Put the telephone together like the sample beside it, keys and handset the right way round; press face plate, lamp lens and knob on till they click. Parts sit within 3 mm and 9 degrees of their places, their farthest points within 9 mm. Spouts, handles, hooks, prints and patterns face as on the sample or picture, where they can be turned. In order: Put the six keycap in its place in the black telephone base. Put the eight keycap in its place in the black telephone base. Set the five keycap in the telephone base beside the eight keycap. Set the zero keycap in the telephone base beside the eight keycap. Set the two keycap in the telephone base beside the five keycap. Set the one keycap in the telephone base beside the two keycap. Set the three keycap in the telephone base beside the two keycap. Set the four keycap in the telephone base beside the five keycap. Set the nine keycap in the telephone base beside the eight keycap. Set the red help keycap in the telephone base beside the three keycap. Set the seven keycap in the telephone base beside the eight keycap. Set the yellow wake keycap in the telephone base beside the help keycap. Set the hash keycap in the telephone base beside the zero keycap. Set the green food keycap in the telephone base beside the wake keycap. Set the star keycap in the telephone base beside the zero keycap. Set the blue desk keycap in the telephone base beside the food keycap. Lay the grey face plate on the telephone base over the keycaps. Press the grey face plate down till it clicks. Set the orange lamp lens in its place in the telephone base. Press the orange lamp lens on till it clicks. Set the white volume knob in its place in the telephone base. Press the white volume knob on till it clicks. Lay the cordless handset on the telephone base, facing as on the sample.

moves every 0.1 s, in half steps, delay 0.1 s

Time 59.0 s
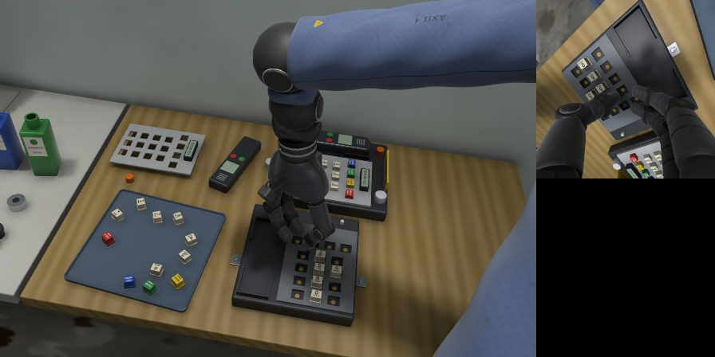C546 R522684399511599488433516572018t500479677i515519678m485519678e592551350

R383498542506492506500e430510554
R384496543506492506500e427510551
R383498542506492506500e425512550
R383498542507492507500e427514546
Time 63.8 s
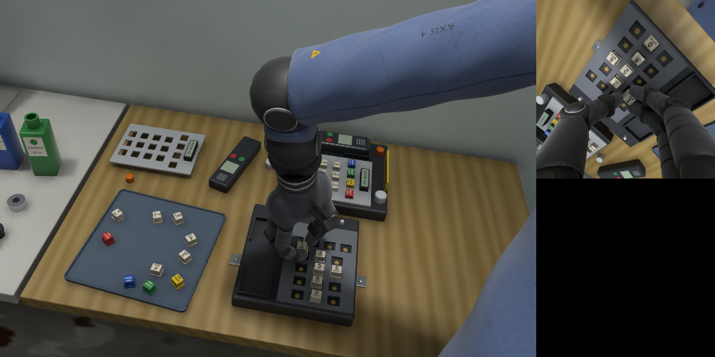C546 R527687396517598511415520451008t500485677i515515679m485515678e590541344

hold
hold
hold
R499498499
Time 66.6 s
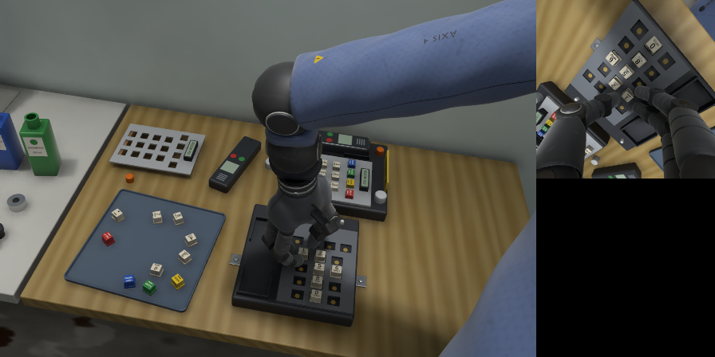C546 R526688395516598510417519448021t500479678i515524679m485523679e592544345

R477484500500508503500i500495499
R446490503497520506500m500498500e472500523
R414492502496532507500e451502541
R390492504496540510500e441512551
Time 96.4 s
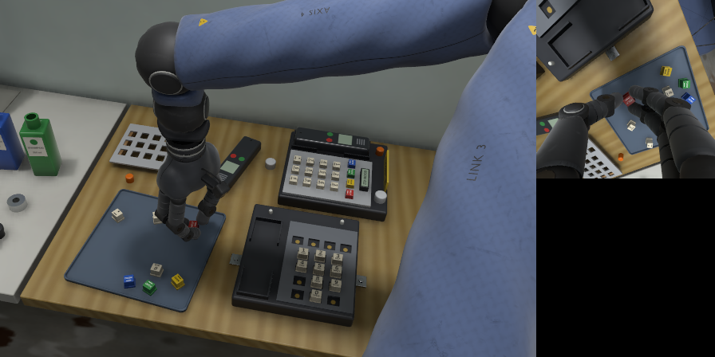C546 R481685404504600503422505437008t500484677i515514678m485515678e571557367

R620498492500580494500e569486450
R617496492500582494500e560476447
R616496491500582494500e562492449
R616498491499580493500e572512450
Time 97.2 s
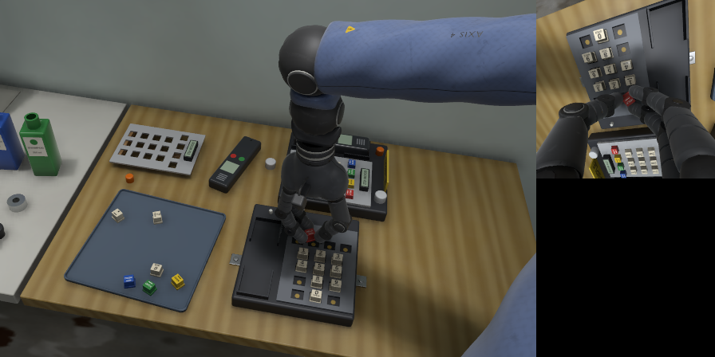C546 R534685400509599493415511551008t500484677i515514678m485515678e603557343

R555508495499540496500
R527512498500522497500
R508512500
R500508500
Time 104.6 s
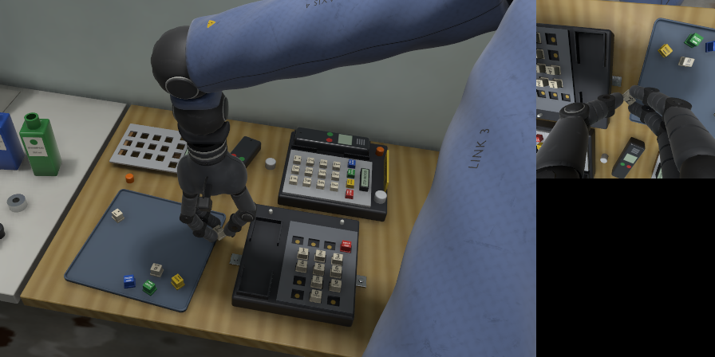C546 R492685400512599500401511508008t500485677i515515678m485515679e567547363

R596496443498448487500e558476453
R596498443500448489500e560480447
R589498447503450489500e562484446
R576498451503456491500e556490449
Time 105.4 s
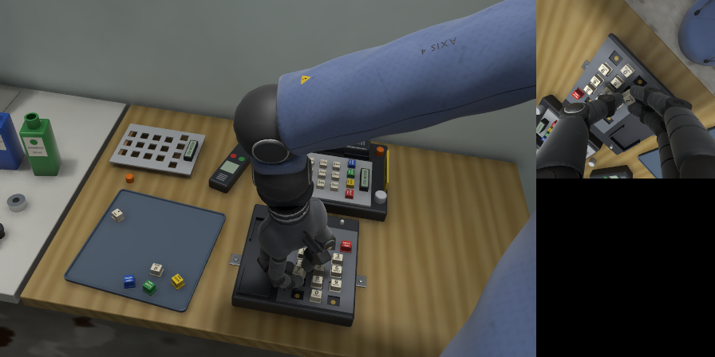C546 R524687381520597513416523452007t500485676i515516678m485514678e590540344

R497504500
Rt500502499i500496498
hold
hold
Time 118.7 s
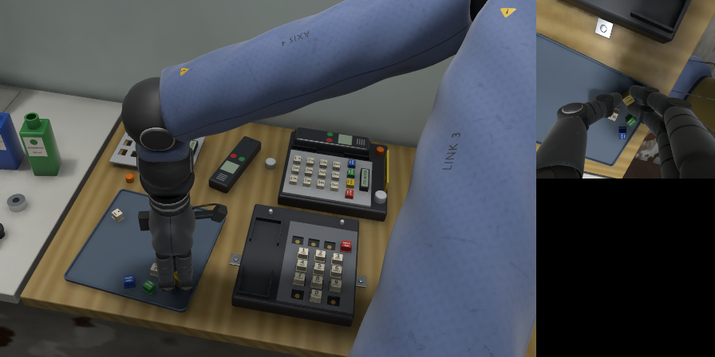C546 R472693385500600500509500400009t500483676i515515678m485514678e564552367

R538446507504544499500
R555466512507562499500
R568482516508574497500e553498468
R571492516507578496500e545500474
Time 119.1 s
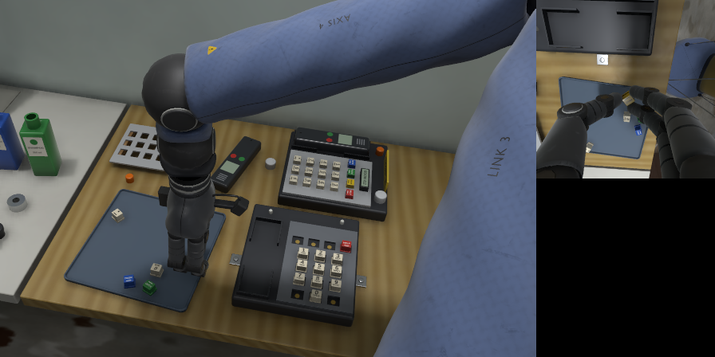C546 R481685387501600504474504404009t500483676i515515678m485514678e572548362

R569498518506580494500e538506481
R569500518507582493500e532508484
R571498516506580491500e525506486
R569498515504580490500e523506489
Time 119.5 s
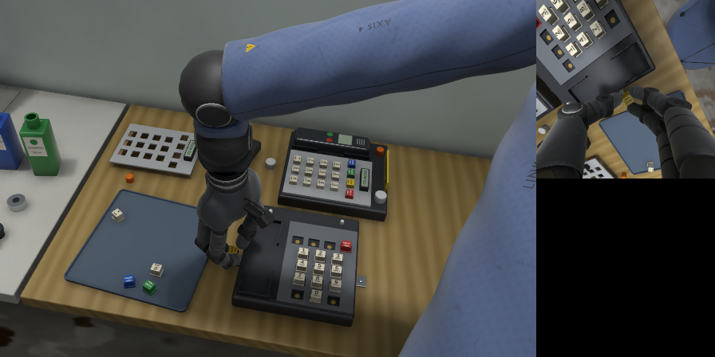C546 R498685391508599506424510436009t500483676i515515678m485514678e581548356

R569498518504580490500e520508491
R571498519503582489500e520512494
R571498519501580490500e517510494
R571500519499580490500e501484490
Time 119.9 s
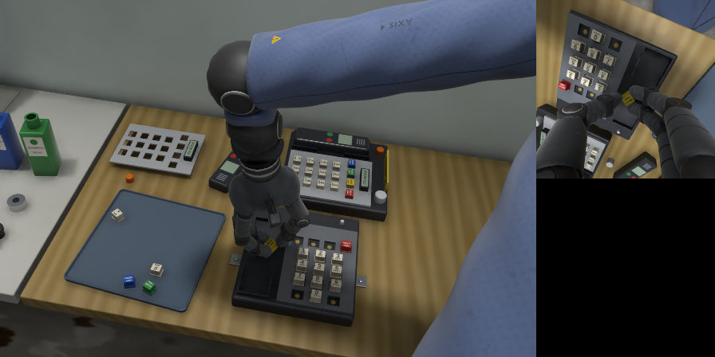C546 R514685395516599500402516492009t500483676i515515678m485514678e586550354

R572498521499582490500e499482490
R571494519497580489500e513504493
R569496518497574492500e525524494
R562500516496568493500e517512494
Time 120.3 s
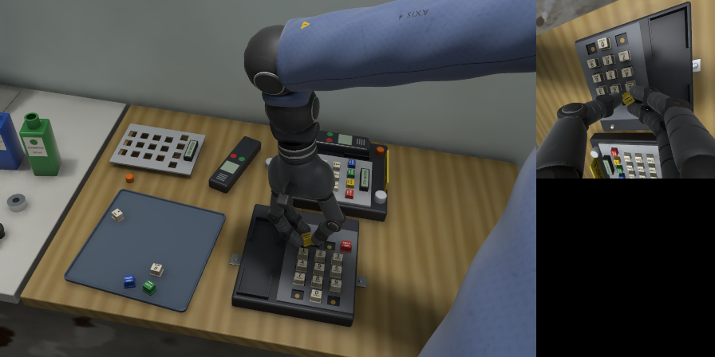C546 R530685399519597487416523548009t500483676i515515678m485514678e588548351

R545504511497552494500e499492496
R527506507499532496500e494496500
R511508503500516497500e499506504
R501510499e501512507
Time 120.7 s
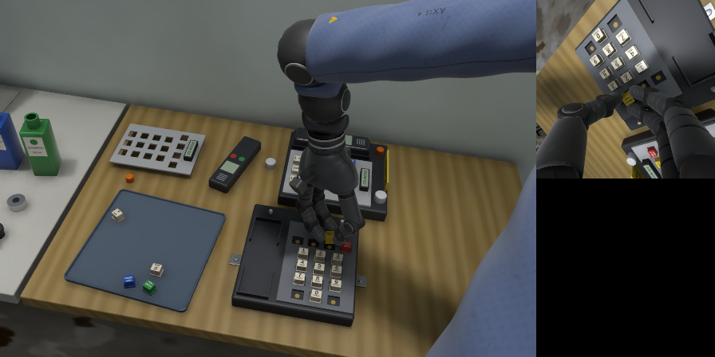C546 R540687401516596479438527574009t500483676i515515678m485514678e590549350

R499506499e503512506
hold
hold
hold
hold
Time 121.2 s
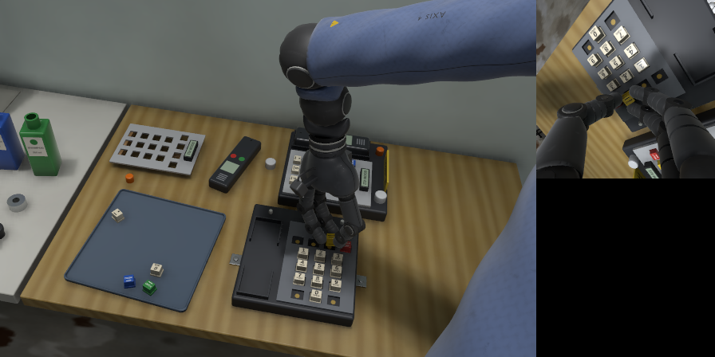C546 R540688401516596479438527574009t500483676i515515678m485514678e590550350

R496500499501498501500
R494504497503496503500
R497506497
R497504497
R496502501
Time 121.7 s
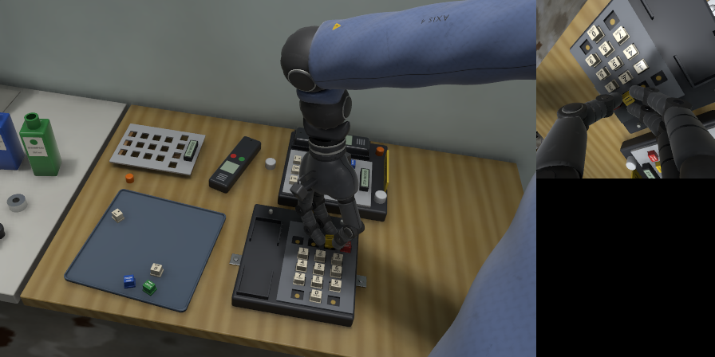C546 R539689401515597480436525573009t500483676i515515678m485514678e591551350

R494500503m500499500
R496500501t500501500i500499500
Rt500499500i500501500m500501500
Rt500498500i500503500m500503500
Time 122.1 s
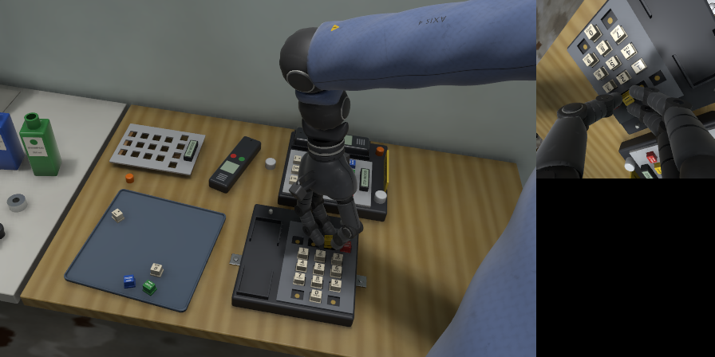C546 R539690402516597480436525573009t500483676i515515678m485514678e591551351

Rt500497500m500504500
Ri500503500m500503500
Rt500499500m500503500
hold
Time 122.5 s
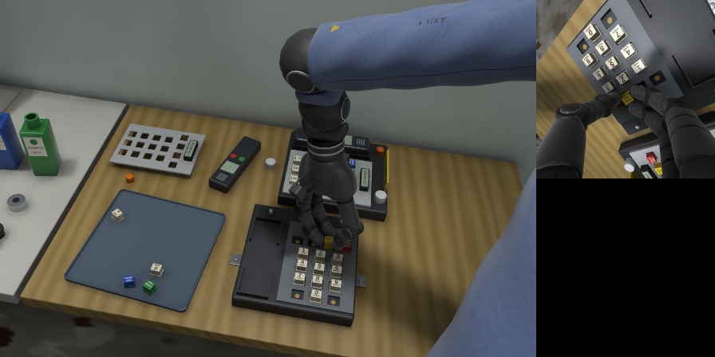C546 R539690402516597480436525573015t500480677i515518678m485517678e591551351

Rm500502500
hold
R497496500
R496494501
R496490499
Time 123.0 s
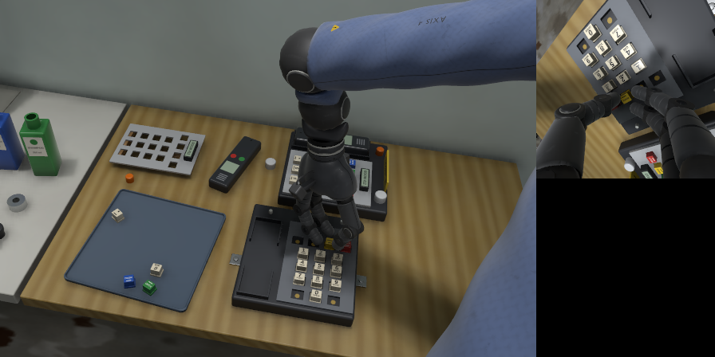C546 R539690402515597480436525573016t500480677i515518678m485519678e591551351

R496482499
R496474499
R490476499
R479484496501500501500
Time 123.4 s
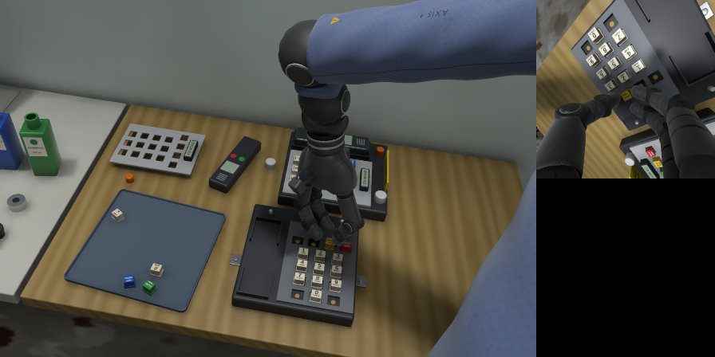C546 R538686402515597480436525573016t500480677i515518678m485519678e590549350

R449490489504500501500e487496507
R419492482507500504500e480498514
R394494480509500506500e473502521
R382496477507500507500e469508529
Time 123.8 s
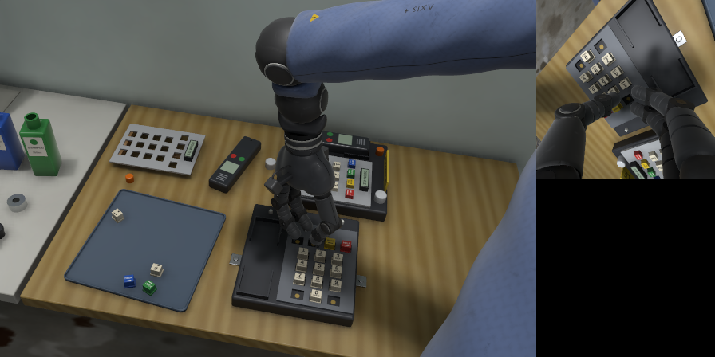C546 R526684400513598484436521574016t500480677i515518678m485519678e588548351

R375498476509500508500e465510530
R375498476509500508500e461510531
R377498474509500508500e455512534
R375498473509500508500e454512536
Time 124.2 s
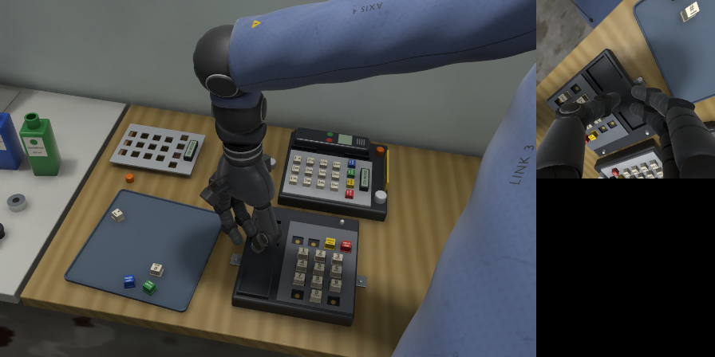C546 R499684395509599490435513575016t500480677i515519678m485519678e578548358

R374498474510500510500e448512536
R378502476509500508500e442512536
R390512478507500510500e445520536
R407524481506500508500
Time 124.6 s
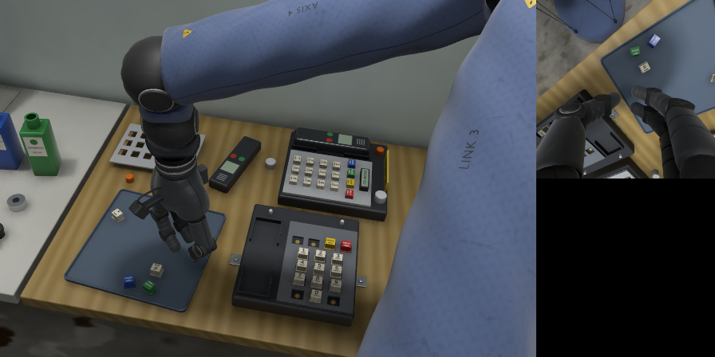C546 R472685390503600497434505575016t500480677i515519678m485519678e565549366

R439526488504500504500
R467520493503500503500
R487510496
hold
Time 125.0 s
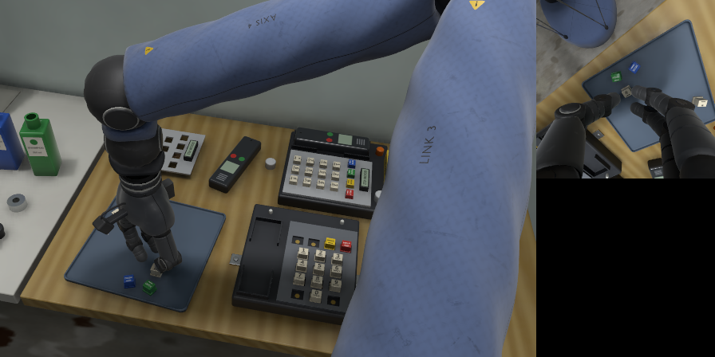C546 R461690388501600500434501575016t500480677i515519678m485519678e555554372

hold
hold
R500508500
R503520497
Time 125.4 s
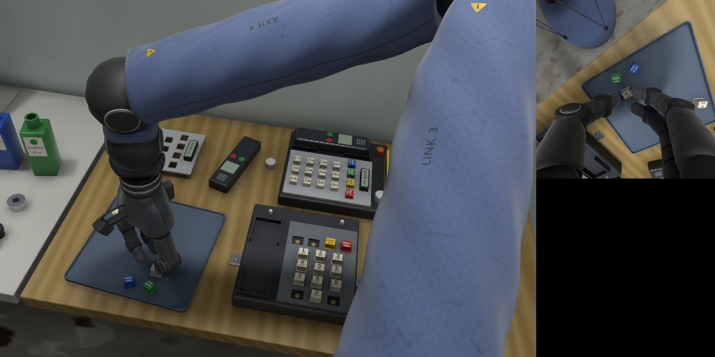C546 R461690388500600500434500575016t500480677i515519678m485519678e556555372

R503526497
R500526497
R497522497
R496514499t500504500i500496500m500496500e499508504
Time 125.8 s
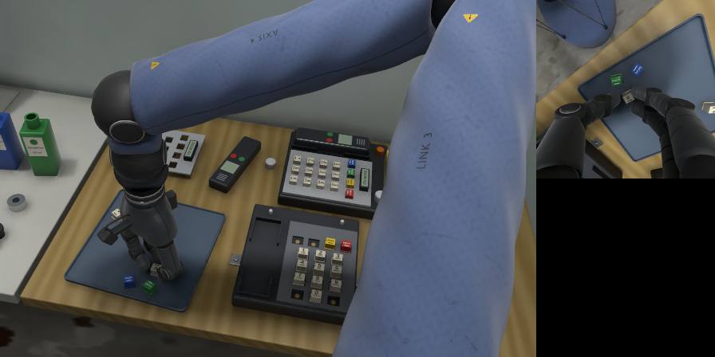C546 R462696387500600499434501575016t500480677i515519678m485519678e556559374

Rt500505500m500495500
Rt500505500i500496500m500495500
Rt500505500i500495500m500495500
Rt500501500i500499500m500499500
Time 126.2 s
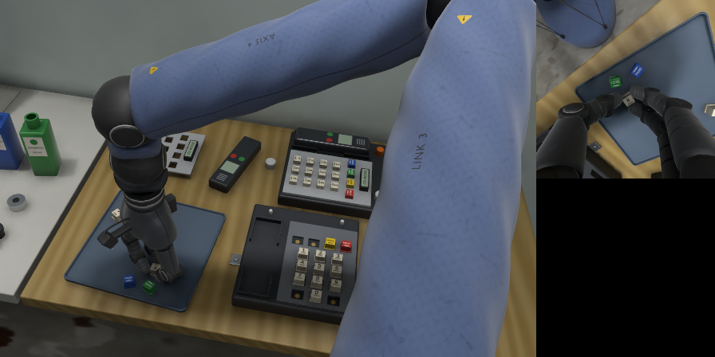C546 R461698387500600500434500575009t500484677i515516678m485515678e555559374

Rt500503499i500498499m500498499
R499498499t500503498
R499490499t500505498i500496499m500496499
R500478497500498500500
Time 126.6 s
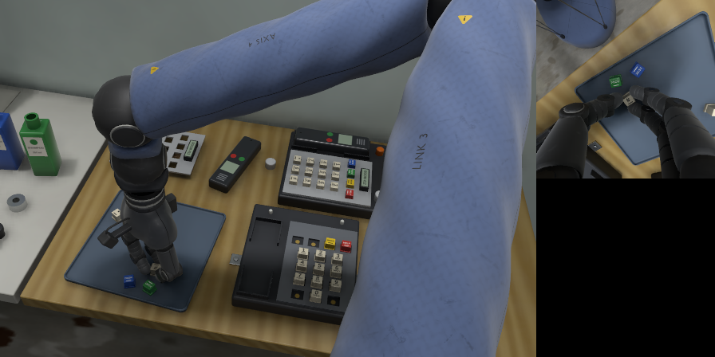C546 R462698387500600500434500575008t500484677i515515678m485515678e555559374

R506456497500490500500
R517442497499478499500
R534448491497458497500e527452467
R548464488497438497500e532456464
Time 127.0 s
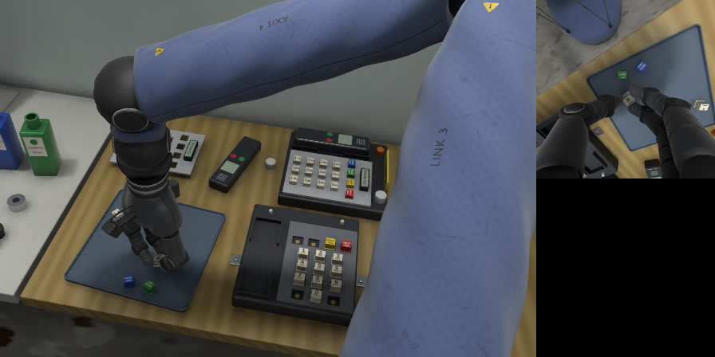C546 R465688387501600499425501566008t500485677i515515678m485514679e558554371

R559480488499428496500e535466467
R564492487497424494500e534474471
R565498485497420494500e531476471
R564500484499420493500e531478471
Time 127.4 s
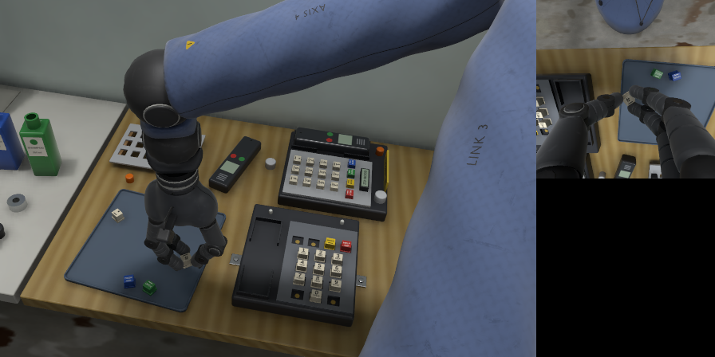C546 R478685384504600499402504518008t500484677i515515678m485514679e565545363

R564496484501420493500e534480469
R564498484501420493500e538482467
R566496484500420494500e545484463
R565498485503422494500e551488460
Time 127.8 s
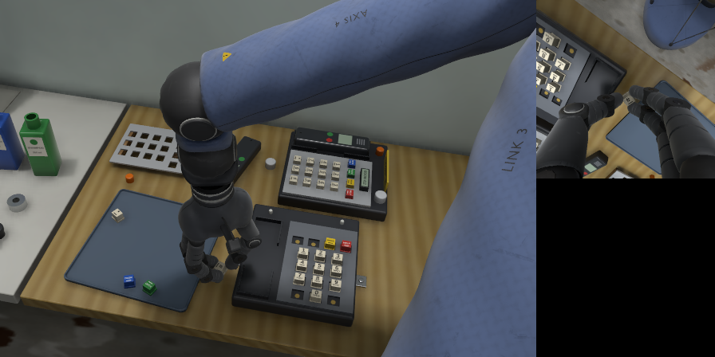C546 R493685381507600503409508459008t500484677i515515678m485514679e573540356

R565498485503420494500e558492456
R565498483503420494500e566498450
R565498483504420496500e576502443
R565496485506420497500e586508433
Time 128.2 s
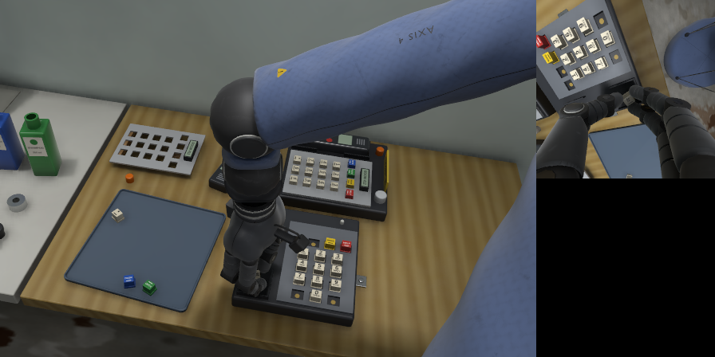C546 R508685378506599510449512415008t500484677i515515678m485514679e585538346

R562496485506424497500e590518429
R561498487504426499500e593526423
R558498487504428499500e593530417
R558498487506430500500e591534410
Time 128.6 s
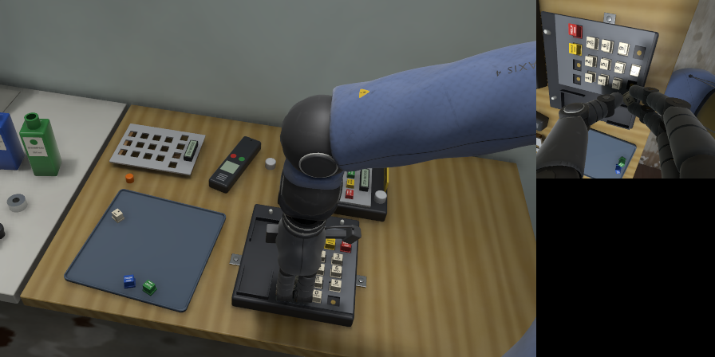C546 R522685376500599516503516401008t500484677i515515678m485514679e604540331

R556498485506432500500e590540406
R558496487504430501500e584544403
R548500488503440500500e574554419
R532506493503458500500e558562444
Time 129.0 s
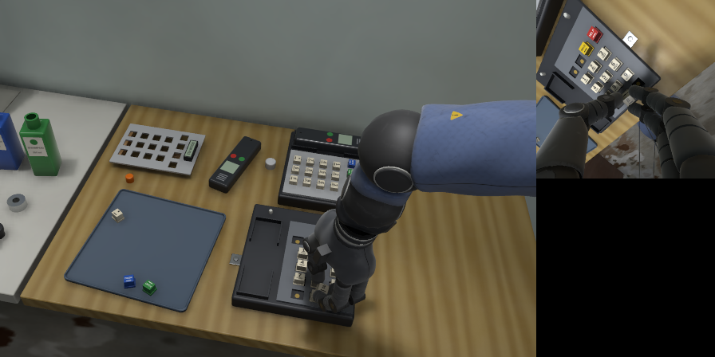C546 R535685373490598517551520416007t500485677i515514678m485514679e622548311

R517512497500476500500e544560470
R506512500e525546491
R497506500e516530498
R496502499501500499500e508516497
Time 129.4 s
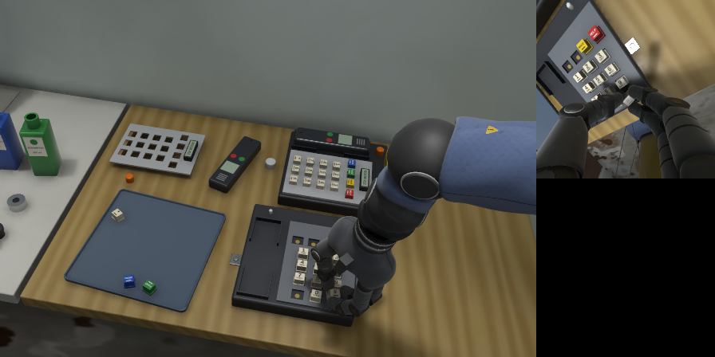C546 R538688372487598515563520425006t500485677i515513678m485515679e631559304

R497498497e507508493
Re507506493
hold
R499498499501504501500
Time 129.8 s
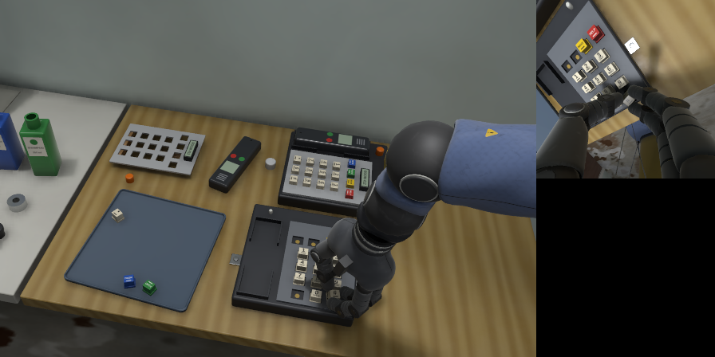C546 R538688372488598516563520425006t500485677i515513678m485515679e632560304

R500500497504514504500e525542477
R501500496506520506500e532554470
R503500497507522507500
R500500497507522507500
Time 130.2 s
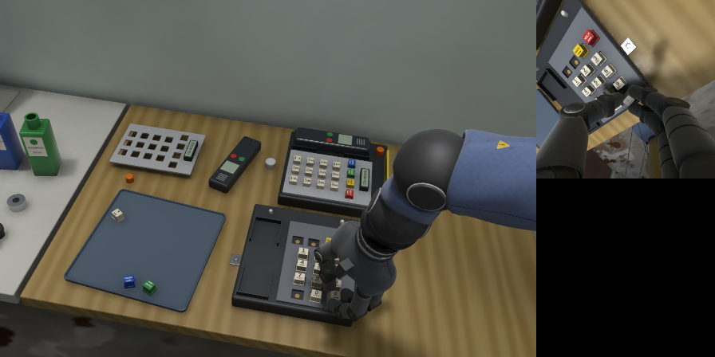C546 R539688372486597520554524420006t500485677i515513678m485515679e635566301

R500500494506522506500
R500500497506516503500
R500504500
R500504497t500503499i500500499m500495497
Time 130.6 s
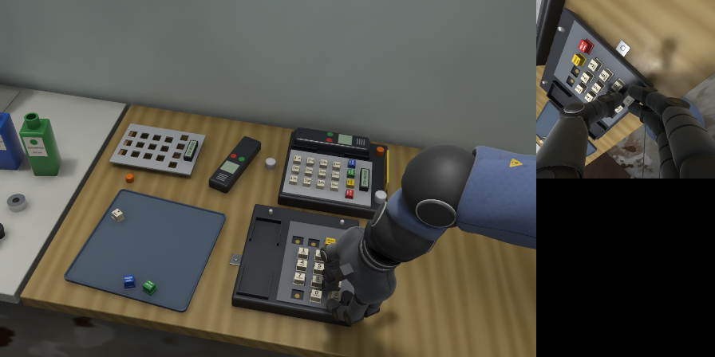C546 R539689372486595526542530414006t500485677i515513678m485515679e638570297

R500502494
R500502494t500501500i500500499m500498499
Rt500501500i500500501m500500501
Rt500499500i500502501m500502501
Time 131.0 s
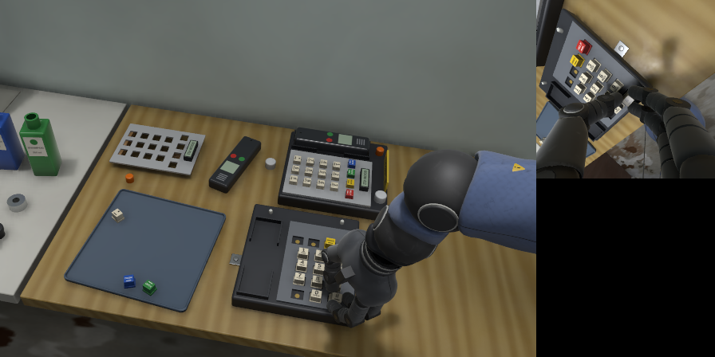C546 R540689371486595527542530414008t500484677i515513677m485515678e638571296

Rt500498500i500503501m500503501
Rt500496500i500504500m500504500
R499502499t500496500i500504500m500504500
Rt500496500
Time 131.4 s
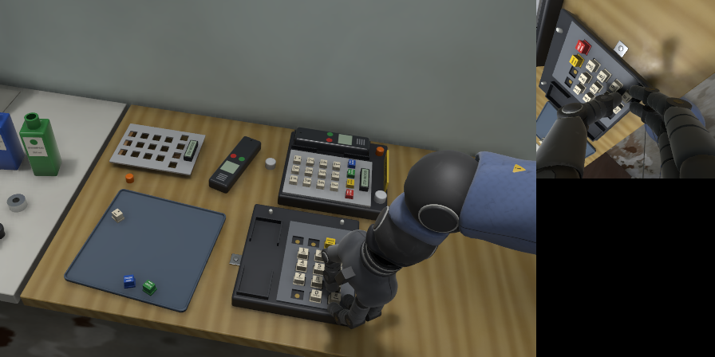C546 R540689371486595527542530414013t500481677i515516678m485518679e639571296

Rt500497500i500502500
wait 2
Rm500502500
R497498497500500500500
R497496497
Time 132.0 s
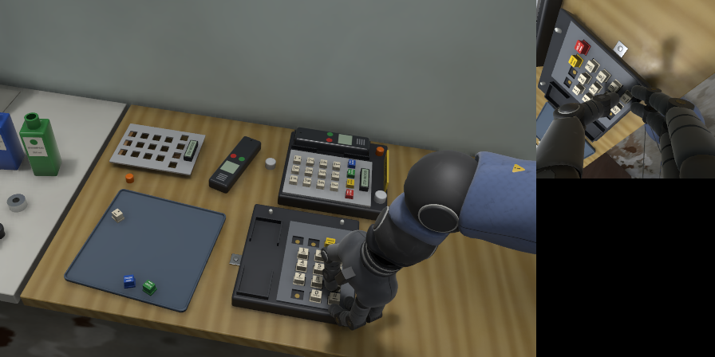C546 R540690371486595526542530414018t500478677i515518678m485519679e639571296

R497492497m500502500
R499486499t500501500m500501500
R499478499m500499500
R494476497
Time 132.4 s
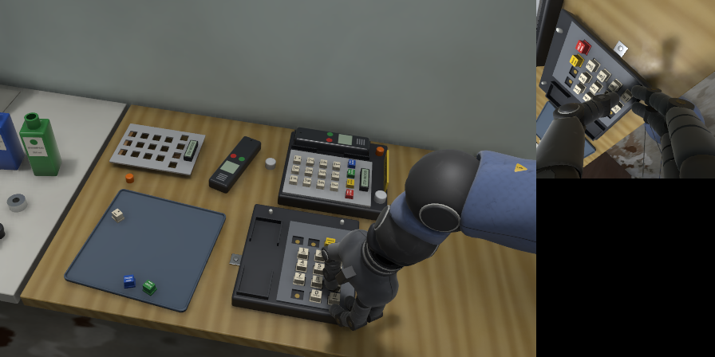C546 R540689371486595526542530414019t500478677i515518678m485521679e639571295

R489482500t500501500m500498499
R470488504496500499500e483478531
R443490506494502497500e461462568
R421492509493502496500e450476597
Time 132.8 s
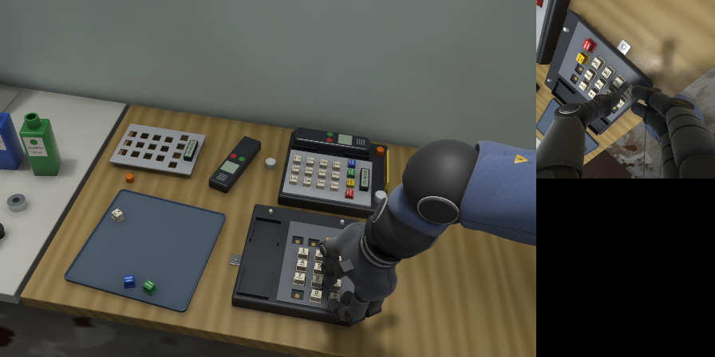C546 R538685371486596525542529414017t500479677i515518678m485520678e637567298

R410496509491502494500e444506614
R404496512491502494500e436508619
R400498511490502496500e419488617
R397496511490502496500e406472610
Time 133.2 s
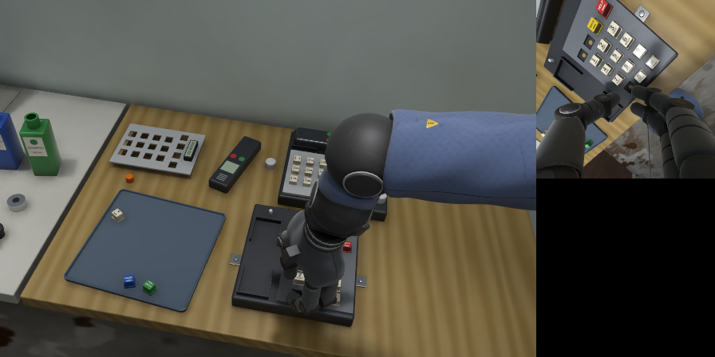C546 R519684373490598520541522412017t500480677i515518678m485519678e623564323

R395496512491502494500e398474604
R393498512490502496500e396482597
R388498514490502496500e390484591
R387498512490502496500e385488586
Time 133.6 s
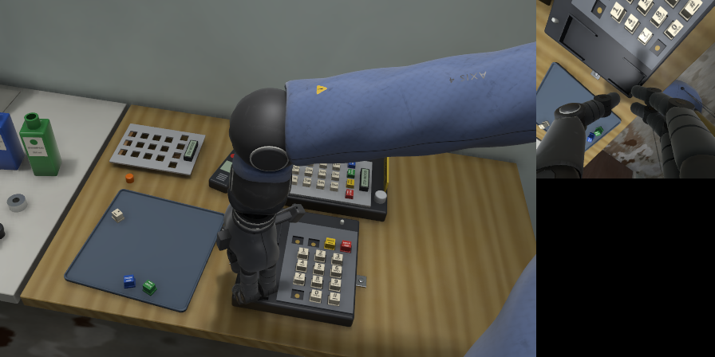C546 R497684376494599512540514409017t500480677i515518678m485519678e599557347

R387498512489500494500e385494577
R387502512489502494500e386500570
R398514512490502496500e397514562
R415524509493502499500e417526550
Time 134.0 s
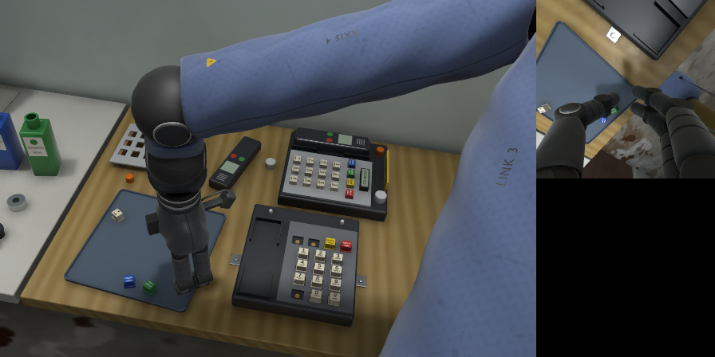C546 R472685379499600504539504408017t500480677i515518678m485519678e571554365

R445524505496500499500e447524534
R470518502e473518519
R489510500
R496502499
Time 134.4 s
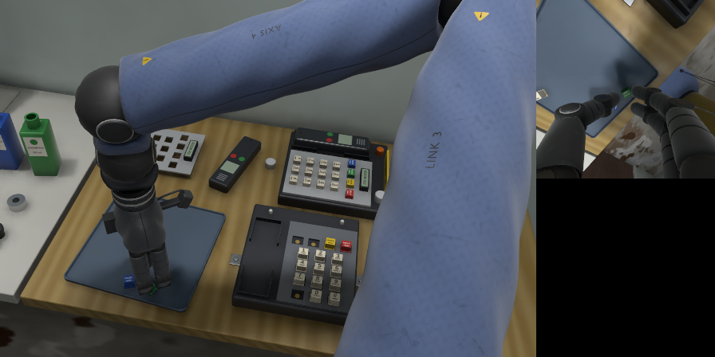C546 R459690381500600500539499408017t500480677i515518678m485519678e557558373

hold
hold
R497508500500502500500
R497520503
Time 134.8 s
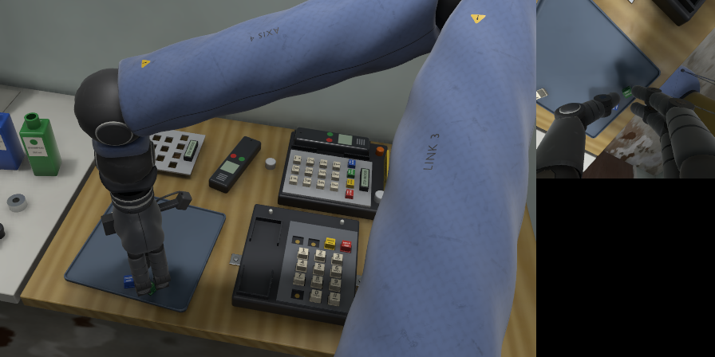C546 R459690381500600500539500408017t500480677i515518678m485519678e556559374

R499528501500502500500
R497528500
R497520497
R497512497t500504500i500496500m500496500
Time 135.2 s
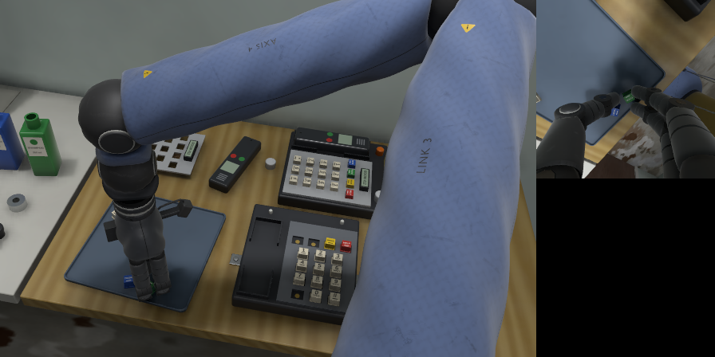C546 R459696381500600500538500407017t500480677i515518678m485519678e556563376

Rt500505500i500495500
Rt500505500i500495500m500496500
Rt500505500i500495500m500496500
Rt500500499i500499500m500495500
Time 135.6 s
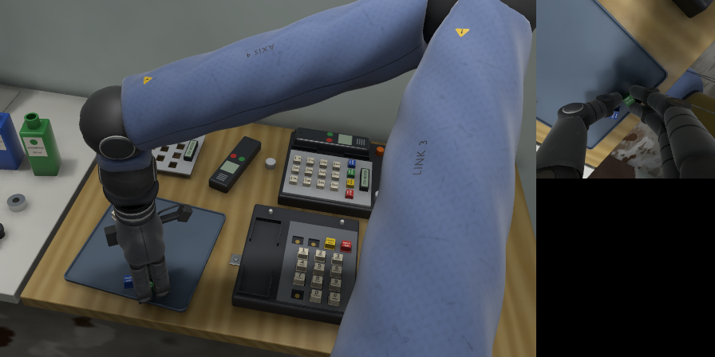C546 R459698381500600500538500407009t500484677i515515678m485516678e556564376

Rt500502499i500498499m500499500
Rt500504498i500497498m500499499
R499490499i500498499
R500478500500502500500
